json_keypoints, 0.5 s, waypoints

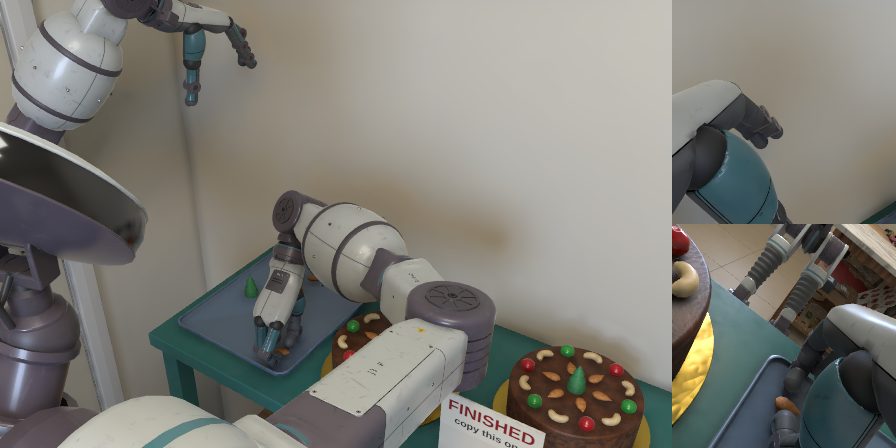R 636 120 855, -5 0 -100, -99 -9 5, 10, tips 24 36 134, 26 80 135, 9 54 93. L 790 345 1290, 22 -1 -98, -97 12 -22, 119, tips 22 14 152, 30 -130 154, 6 -130 154. Camera -131 -520 1726, 71 48 -52, 55 -84 -2
{"right": {"points": [642.6, 120.6, 974.8, 651.2, 121.9, 854.2, 621.3, 119.1, 855.7], "thumb": [24.2, 36.5, 133.5], "index": [26.3, 79.8, 135.3], "middle": [8.8, 54.1, 92.5]}, "left": {"points": [763.5, 345.7, 1406.5, 722.9, 353.1, 1274.2, 857.4, 336.4, 1304.9], "thumb": [21.5, 13.7, 151.9], "index": [29.9, -129.7, 153.6], "middle": [5.8, -130.2, 154.5]}}

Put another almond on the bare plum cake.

{"right": {"points": [642.6, 120.7, 975.0, 646.3, 121.5, 854.7, 626.5, 119.6, 855.7], "thumb": [24.2, 42.5, 133.5], "index": [27.4, 70.9, 135.4], "middle": [8.8, 54.1, 92.1]}, "left": {"points": [763.7, 345.9, 1406.3, 723.0, 353.3, 1273.9, 857.6, 336.6, 1304.7]}}
